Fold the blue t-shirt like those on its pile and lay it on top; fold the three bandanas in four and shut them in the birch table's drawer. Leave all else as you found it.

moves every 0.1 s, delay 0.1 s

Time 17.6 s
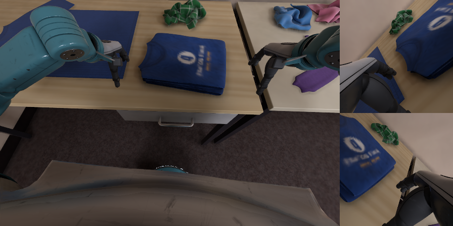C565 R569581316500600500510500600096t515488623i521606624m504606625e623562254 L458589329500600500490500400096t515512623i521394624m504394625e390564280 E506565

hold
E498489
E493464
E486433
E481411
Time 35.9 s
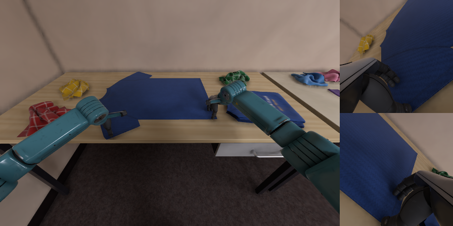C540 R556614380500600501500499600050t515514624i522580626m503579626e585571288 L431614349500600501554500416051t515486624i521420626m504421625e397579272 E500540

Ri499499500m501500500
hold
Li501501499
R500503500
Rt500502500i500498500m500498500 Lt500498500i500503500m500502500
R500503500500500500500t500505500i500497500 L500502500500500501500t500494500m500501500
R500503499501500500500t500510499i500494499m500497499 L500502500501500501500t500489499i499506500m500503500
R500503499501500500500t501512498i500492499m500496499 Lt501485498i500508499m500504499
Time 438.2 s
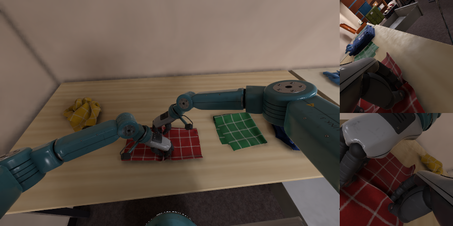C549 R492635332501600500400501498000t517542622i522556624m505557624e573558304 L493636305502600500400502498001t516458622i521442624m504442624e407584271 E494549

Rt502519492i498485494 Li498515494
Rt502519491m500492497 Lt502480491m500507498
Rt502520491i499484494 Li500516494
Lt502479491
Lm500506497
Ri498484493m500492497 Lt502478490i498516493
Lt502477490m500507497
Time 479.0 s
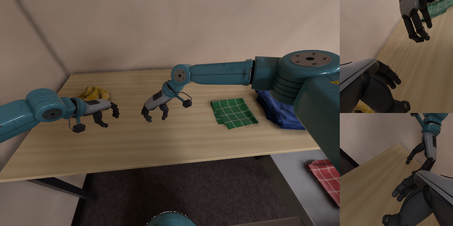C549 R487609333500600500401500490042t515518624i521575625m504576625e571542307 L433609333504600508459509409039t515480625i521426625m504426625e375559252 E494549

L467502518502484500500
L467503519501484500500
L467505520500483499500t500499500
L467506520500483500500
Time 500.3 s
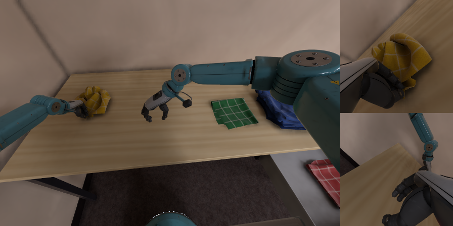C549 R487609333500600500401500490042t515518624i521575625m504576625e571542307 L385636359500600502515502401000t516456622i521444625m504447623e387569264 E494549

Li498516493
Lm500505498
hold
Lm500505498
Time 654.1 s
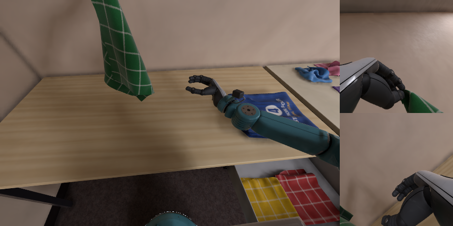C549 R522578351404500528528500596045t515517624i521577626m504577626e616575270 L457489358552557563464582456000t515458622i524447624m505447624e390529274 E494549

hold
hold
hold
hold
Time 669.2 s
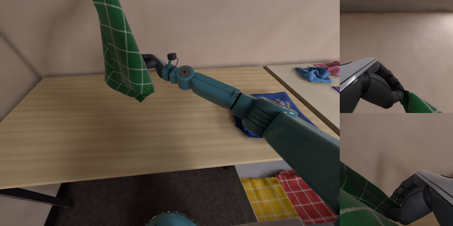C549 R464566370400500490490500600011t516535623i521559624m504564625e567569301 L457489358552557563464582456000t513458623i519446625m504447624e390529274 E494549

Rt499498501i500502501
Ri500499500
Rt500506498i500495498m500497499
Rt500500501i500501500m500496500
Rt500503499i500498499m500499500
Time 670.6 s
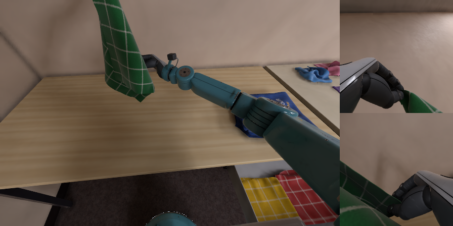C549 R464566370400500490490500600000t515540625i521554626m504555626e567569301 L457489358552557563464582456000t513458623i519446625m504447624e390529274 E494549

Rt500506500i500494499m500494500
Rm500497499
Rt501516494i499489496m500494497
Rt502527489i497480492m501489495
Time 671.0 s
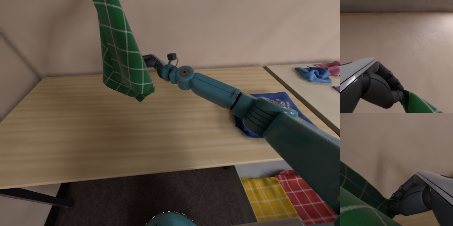C549 R464566370400500490490500600000t515540626i522553626m504551626e567569301 L457489358552557563464582456000t513458623i519446625m504447624e390529274 E494549

Rt503534485i497476489m501488494
hold
Ri496479490
hold
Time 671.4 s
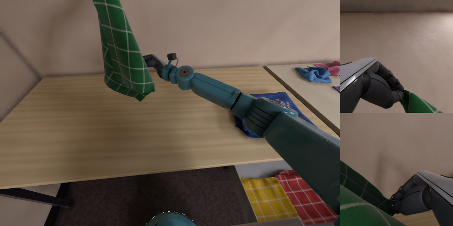C549 R464566370400500490490500600000t516542626i521551626m504548626e567569301 L457489358552557563464582456000t513458623i519446625m504447624e390529274 E494549

hold
hold
hold
hold
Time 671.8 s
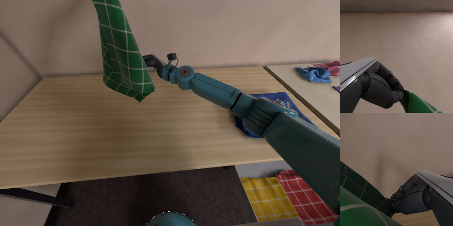C549 R464566370400500490490500600000t516542626i522551626m504548625e567569301 L457489358552557563464582456000t513458623i519446625m504447624e390529274 E494549

hold
hold
hold
hold
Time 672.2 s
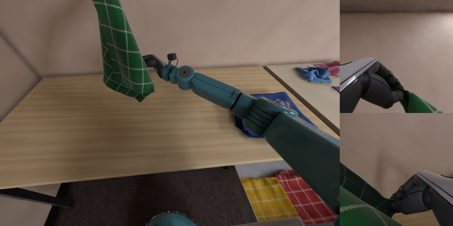C549 R464566370400500490490500600000t516542626i522551626m504548625e567569301 L457489358552557563464582456000t513458623i519446625m504447624e390529274 E494549

hold
hold
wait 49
R504499502501500497500 L498501502500499500500
R509497506501500494500 L496503505500498500500
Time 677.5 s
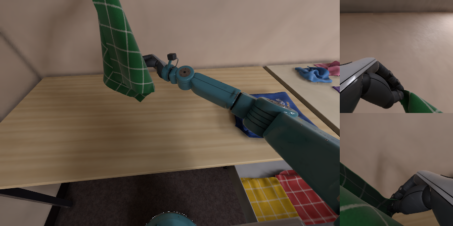C549 R464566370400500490490500600000t516542626i522551626m504548625e567568302 L457489358552557563464582456000t513458623i519446625m504447624e390529274 E494549

R516495510502500490500 L494506509500496500500
R520495512503500487500 L493508512500495500500
R522494513503500485500e515457508 L493509512500495500500
R522494514503500485500m501490495e511457506 L493509512500495500500
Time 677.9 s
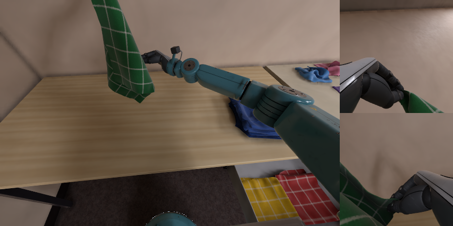C549 R471565374402516491490498599000t516542626i522552626m504548625e573555305 L454492362549557566466582454000t513458623i519446625m504447624e390530274 E494549

R522493514504501485500e509462503 L492509513500495500500
R520492513505501485500e506467501 L493509513500495500500
R519492512505501486500e503469500 L494510512500495500500
R518492512506501486500e501471499 L494510511500495500500
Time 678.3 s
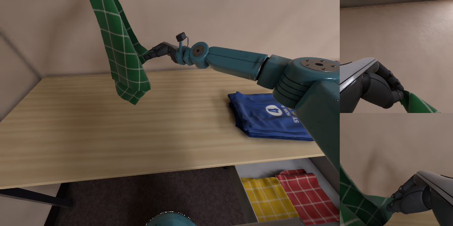C549 R480562380407536493490494599000t518542626i522551626m508548626e576540306 L451495367544557569470582451000t513458623i519446625m504447624e391531275 E494549

R518492512506501486500e500473498 L494510511500495500500
R517492512506501486500e498475498 L495511512500495500500
R516491512506502486500e497477498 L496511513500495500500
R516491511507503486500 L496511512500495500500
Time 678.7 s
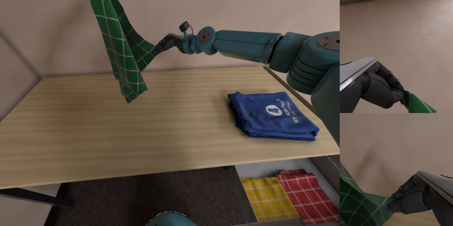C549 R488560385416554499490487599000t517542626i522551626m508548626e575530305 L449500372539557572473582449000t513458623i519446625m504447624e391533275 E494549

R515491510508503487500 L496511512500495500500
R514491509508502487500 L496511512501495500500
R514491510507502487500 L496511512501495500500
R514491510507503487500 L497511512500496500500
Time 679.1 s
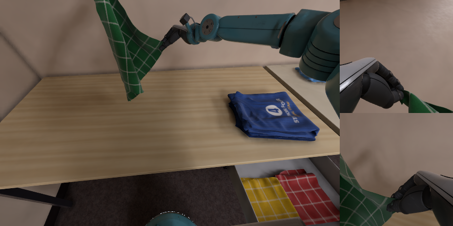C549 R496556390429570510491477597000t517542626i522551626m508548626e574522304 L446505378533557575477582448000t513458623i519446625m504447624e392535277 E494549

R514491510508504488500 L497511511500496500500
R513491509509504488500 L498512511500495500500
R512491509509504488500 L498512512500495500500
R511491509509504489500 L498512512500496500500e505503504
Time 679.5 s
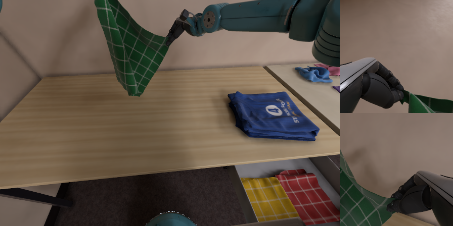C549 R501553394442578521491468594000t517542626i522551626m508548626e570512301 L446509382529557577480582446000t513458623i519446625m504447624e395538279 E494549

R511491509509505489500e484479492 L498512511500496500500
R511491508509505489500e482480492 L498512511500496500500
R510493507507505490500e487486493 L499511511500496500500
R509493507507504491500e493493497 L500509509500496500500
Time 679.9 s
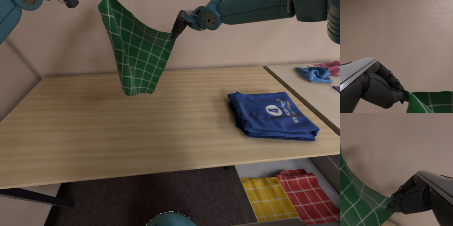C549 R506550398456583535491458590000t517542626i522551626m508548626e564505298 L445515387524557578483582445000t513458623i519446625m504447624e397540281 E494549

R508493507507505492500e499499500 L500510509500496500500
R508493507508506492500e504502501 L500511510500496500500
R509491508510506491500e508505502 L500511511500496500500
R509491508511506490500e508509505 L500513511500496500500
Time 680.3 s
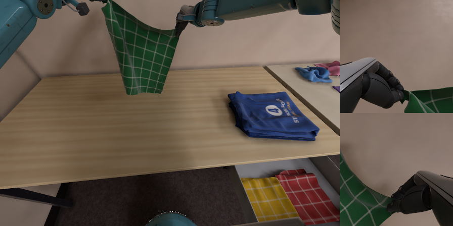C549 R510547402469583547493449586000t517542626i522551626m507547625e566506298 L444519391520557580486582444000t513458623i519446625m504447624e400543283 E494549

R509491509510507491500e507510504 L500513511500496500500
R509491508510507491500e504509504 L500513511500496500500
R509491508511506492500e506511504 L501514512500496500500
R510490510513504495500e509514505 L501516514500495500500
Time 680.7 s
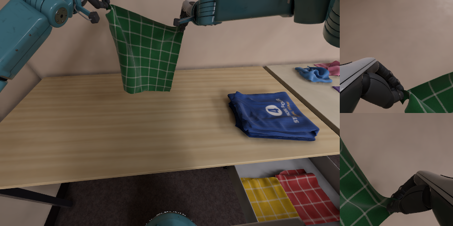C549 R516542406486577563493436577000t518542626i522551626m507545624e568510300 L444525397515558580490582443000t513458623i519446625m504447624e404546285 E494549

R511489511514503498500e512519506 L503518516500494500500
R511490511514503499500e511519505 L504520517500494500500
R511489510514503499500 L502517515501495500500
R509489507512502499500 L502513511501496500500
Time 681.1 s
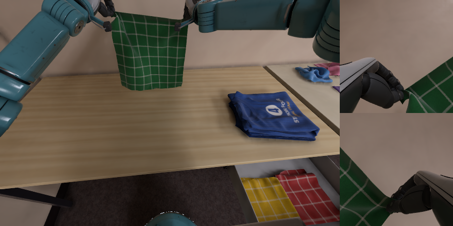C549 R520538410491565576494424565000t518541626i522551626m507545624e572516302 L445532403509558581494582443000t513458623i519446625m504447624e412550288 E494549

R506494505508501500500 L501510507500497500500
L500505504
R501499501501500500500
R500499499
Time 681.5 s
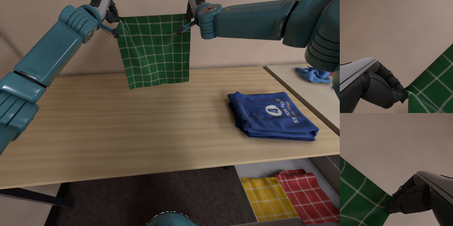C549 R522536413492557582495418557000t518542626i522551626m507544624e573519303 L446536406507557582496582443000t513458623i519446625m504447624e414552289 E494549

hold
hold
hold
L500500500
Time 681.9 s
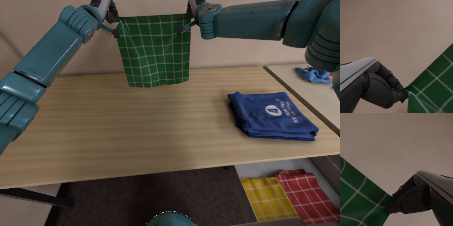C549 R522536413492557582495418557000t518542626i522551626m507543623e573519303 L446536406507557582496582443000t513458623i519446625m504447624e414552289 E494549

hold
hold
hold
hold
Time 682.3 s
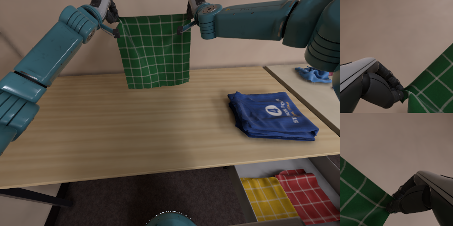C549 R522536413492557582495418557000t518542626i522551626m507543623e573519303 L446536406507557582496582443000t513458623i519446625m504447624e414552289 E494549

hold
hold
hold
hold
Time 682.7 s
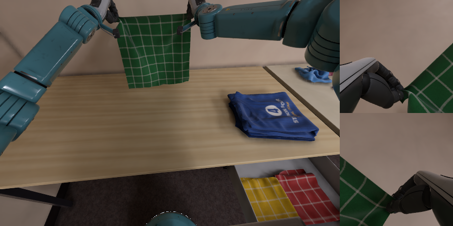C549 R522536413492557582495418557000t518542626i522551626m507543623e573519303 L446536406507557582496582443000t513458623i519446625m504447624e414552289 E494549

hold
hold
hold
hold
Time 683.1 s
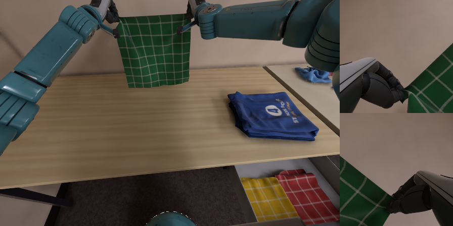C549 R522536413492557582495418557000t518542626i522551626m507543623e573519303 L446536406507557582496582443000t513458623i519446625m504447624e414552289 E494549

hold
hold
hold
hold
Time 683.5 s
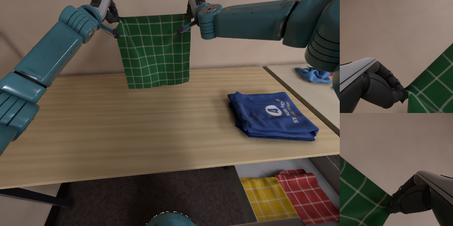C549 R522536413492557582495418557000t518542626i522551626m507543623e573519303 L446536406507557582496582443000t513458623i519446625m504447624e414552289 E494549

hold
hold
hold
hold
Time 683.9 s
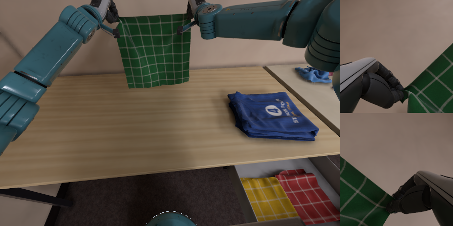C549 R522536413492557582495418557000t518542626i522551626m507543623e573519303 L446536406507557582496582443000t513458623i519446625m504447624e414552289 E494549

hold
hold
R500505505 L499505505
R500510510 L498510510
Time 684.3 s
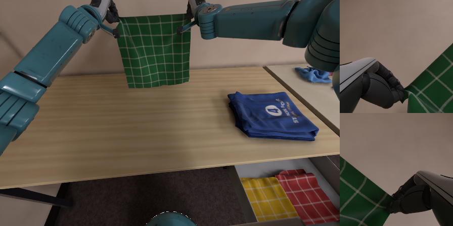C549 R522536413492557582495418557000t518542626i522551626m507543623e572520304 L445536406507557582496582443000t513458623i519446625m504447624e415552290 E494549

R500517517 L497517517
R499521519 L497521519
R500525513 L498525513
R501527504 L499527503
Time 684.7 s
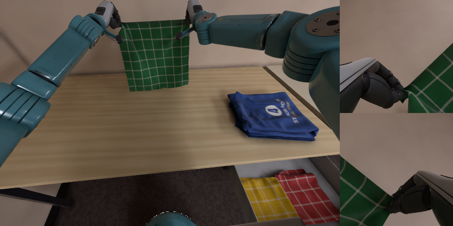C549 R522545420492558581495418557000t518542626i522551626m507543623e566528306 L445545413507557582496582443000t513458623i519446625m504447624e421552291 E494549

R501528494e507511501 L500528493
R502527487 L500527487500499500500
R502525482499500500500 L500526482499499500500
R503523478 L502522478
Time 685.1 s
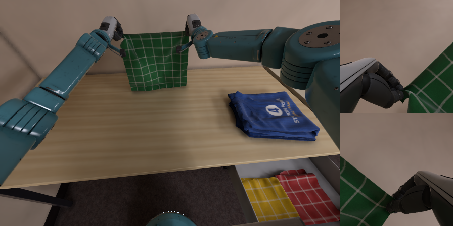C549 R522555415492558581495418557000t518542626i522551626m507543623e571531306 L445555408506558581496582442000t513458623i519446625m504447624e418564288 E494549

R503523476499500500500 L502522476499500501500
R503523477498500499500e516501497 L502523477498500501500
R503523477e514501497 L502523477498500500500
R503522477498500500500e514503497 L502523477
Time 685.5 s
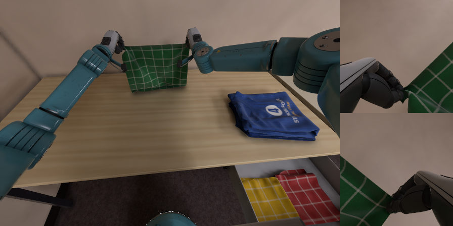C549 R523566404492559580494419559000t518542626i522551626m507543624e578532305 L446566397506559580496580441000t513458623i519446625m504447624e413575281 E494549

R503523476e513506497 L502523477499500500500e488519483
R503524477498500500500e512506497 L502523477498500500500e488517483
R502523477 L502522477498500500500
R503522477498500500500 L502523477498500500500
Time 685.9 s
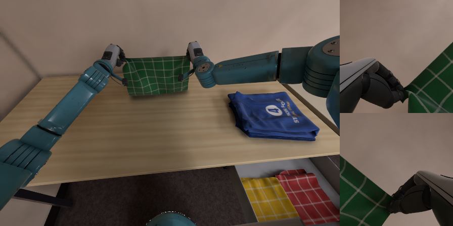C549 R524574395492561579494421560000t518542626i522551626m507543624e583535304 L447575388506561579495579439000t513458623i519446625m504447624e409583273 E494549

R503522477 L502522477
R503523477498500499500e507507498 L502522477498500500500
R502523477e506506498 L502523477
R502522477e506508498 L502523477499500500500
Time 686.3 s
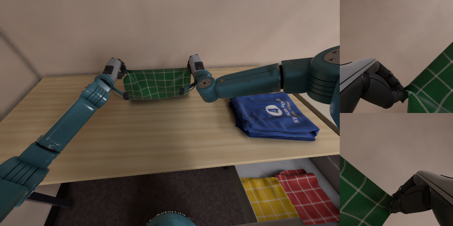C549 R525584385493562578494422562000t518542626i522551626m507543624e587538303 L448584378506563578496578437000t513458623i519446625m504447624e407590265 E494549

R502523477498500500500 L502523477499500500500
R502523477e509515496 L502522477498500500500
R503523476498500500500e511520495 L502522476498500501500
R503522476498500500500 L502521476498500501500
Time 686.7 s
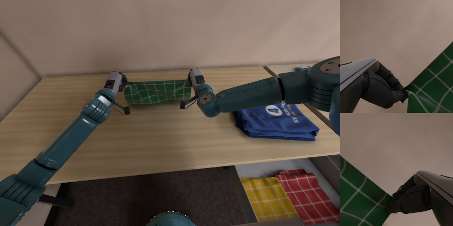C549 R526593375492564576494423564000t518542626i522551626m507543623e590545301 L449594368506564576495577436000t513458623i519446625m504447624e406596256 E494549

R503521476498500500500 L502521476498500500500
R502521476498500500500 L502521476498500500500
R502521476498500499500 L502522476498500500500
R503522476498500499500e501510498 L502521476498500500500
